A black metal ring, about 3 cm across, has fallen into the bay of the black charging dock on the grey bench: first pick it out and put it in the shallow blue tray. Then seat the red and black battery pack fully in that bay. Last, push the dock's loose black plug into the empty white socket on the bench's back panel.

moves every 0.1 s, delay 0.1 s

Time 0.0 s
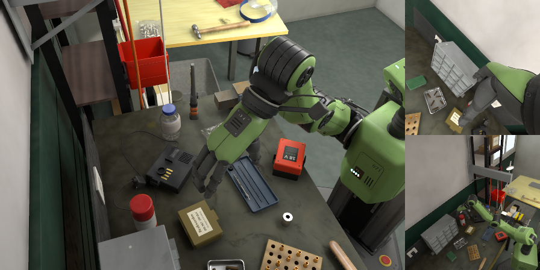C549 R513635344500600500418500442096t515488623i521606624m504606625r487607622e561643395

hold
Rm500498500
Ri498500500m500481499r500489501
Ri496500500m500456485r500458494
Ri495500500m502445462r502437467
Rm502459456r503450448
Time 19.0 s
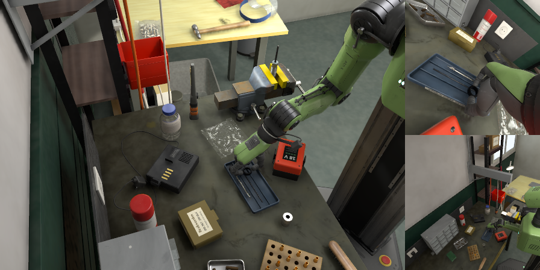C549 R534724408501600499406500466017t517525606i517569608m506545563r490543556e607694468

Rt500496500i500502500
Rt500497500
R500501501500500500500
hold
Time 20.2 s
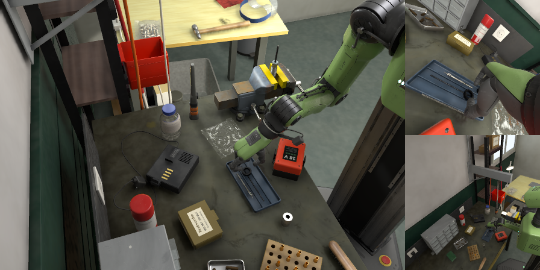C549 R534718408500600500406500466022t516521607i517572608m506544568r490542560e605694467

R500488500r500499505
R500492500m500500503
R500496500500500500500
hold
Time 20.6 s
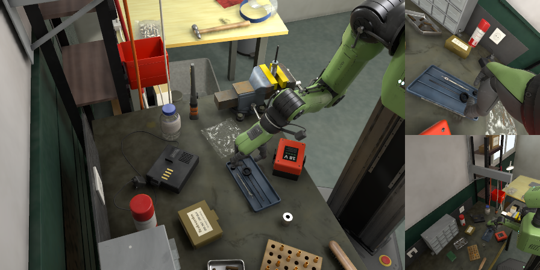C549 R534713408499600500405500467020t517522607i517571608m506544574r490541566e603694466

hold
Ri500501500
Rt500497505i500505507m500500506
Rt502487514i501517515m499506526
Rt500476517i503527515m499531545
Rt500472511i504524508m500555542
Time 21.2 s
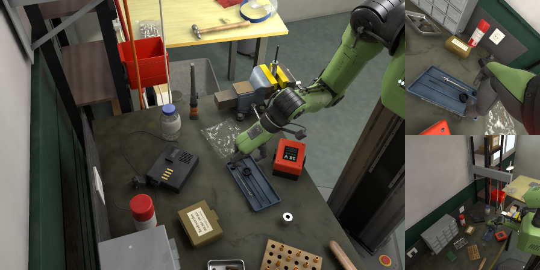C549 R534712408499600500405500467028t518518613i517579617m505543584r490541566e603694466

R500499500t499480503i505515501m501550523
Rt498490499i504506500m501533505
Rt498496499i503503500m501515500
Rt498498499
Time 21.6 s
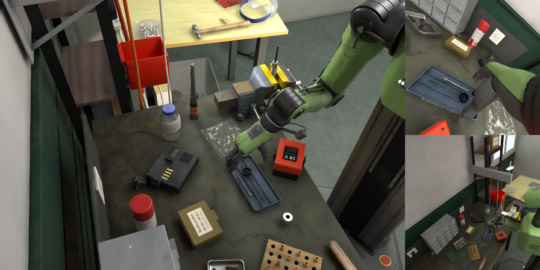C549 R534712408499600500405500467096t517490624i522605624m506599626r490541566e603694466

hold
Rt499507501i500495501m500494500
R498499497500501499500t500515502i500488501m500488500
R496499494499504497500t500514501m500489500
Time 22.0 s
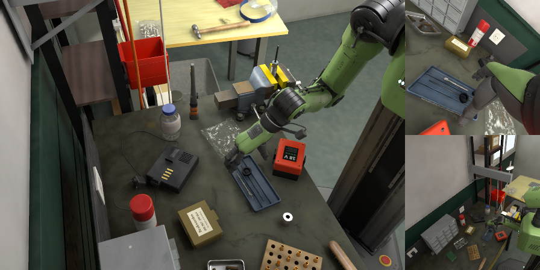C549 R534712408499600500405500467096t515489623i523603625m506605626r490541566e602694466

R491498489497507495500i500493499m500489500
R485496487497510494500i500493499m500488500
R476494486497513494500i500491500m500488500
R467494488497516495500t500502498i500489500m500488500
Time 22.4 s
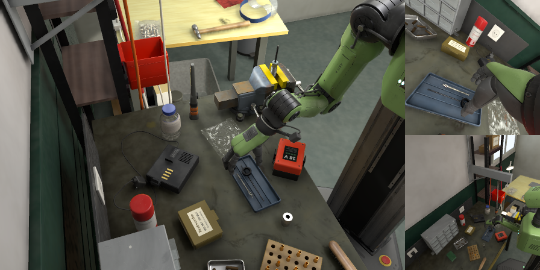C549 R530711404505600497403505476070t515505626i523590626m506589626r490541566e597696459

R461493492497517496500t500509500i500489500m500495500
R456492496497518498500t500512500i500496500m500495500
R453492499496518500500t500506500m500499500
R452493500496518501500t500507499i500495499m500493498r500500499
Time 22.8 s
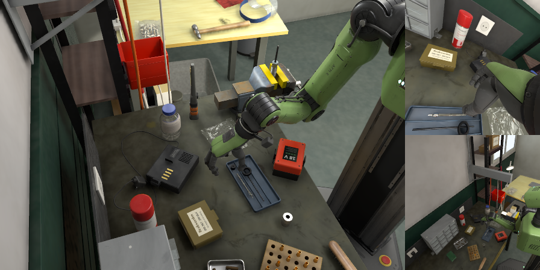C549 R515708400510599490401510499052t515511625i523578626m506579626r490541566e581694450

R452493502495518501500t500503500i500497500m500498500r500499500
R452494502494517502500t500507499i500496499m500496499
R452496502494517503500t500501500i500501500m500502501r500500501
R453497502493516503500
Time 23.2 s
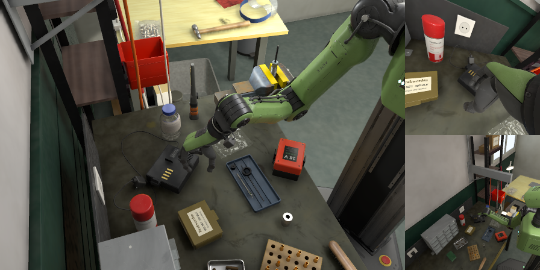C549 R495706400506598481404510524042t515518624i523575625m506574625r490540566e567689446

R454497502492516503500
R456497501491516503500
R459497500490516503500
R461498500490515503500
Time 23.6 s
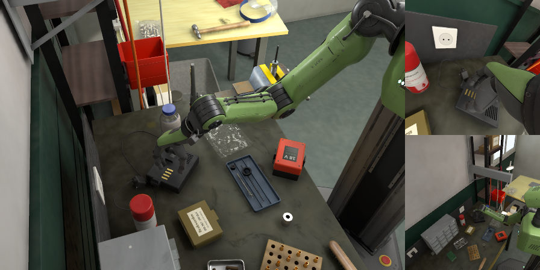C549 R475705400497595470411511545043t515518624i523576625m506576626r490540566e557683443

R464499500489515503500
R467501500489515503500
R471505500489514503500
R476508500489513502500
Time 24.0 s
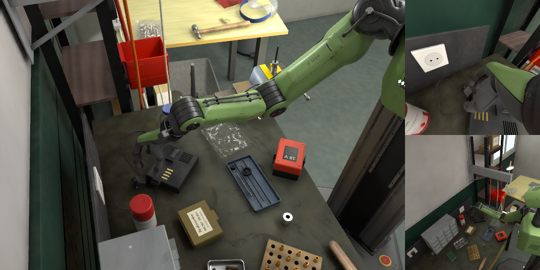C549 R460704399486590458423516561043t515518624i523576625m506576626r490540566e549677439

R485511500490512501500
R493513500492510500500
R498510501495507500500
R500506501497504500500
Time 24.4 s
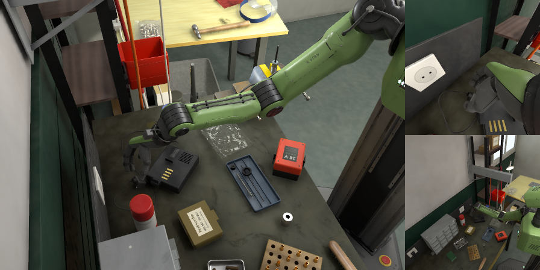C549 R452709398476583449434525571043t515518624i523576625m506576626r490540566e547675437

hold
hold
hold
R501501500
R501507500e501508501
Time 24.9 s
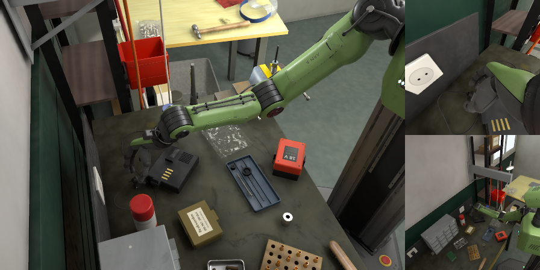C549 R452710398474581448436527572043t515518624i523576625m506576626r490540566e547675437

R500515500e501516501
R500521500e500522501
R499520500e500521500
R500516500e500517500
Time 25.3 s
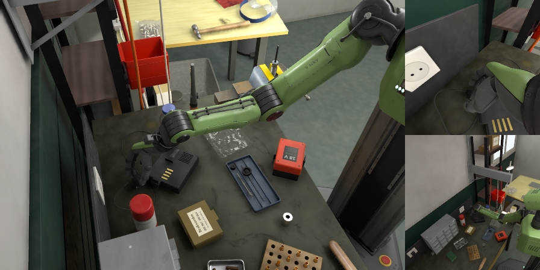C549 R452716398474581448436526572043t515518624i523576625m506576626r490540566e548681437

hold
hold
hold
hold
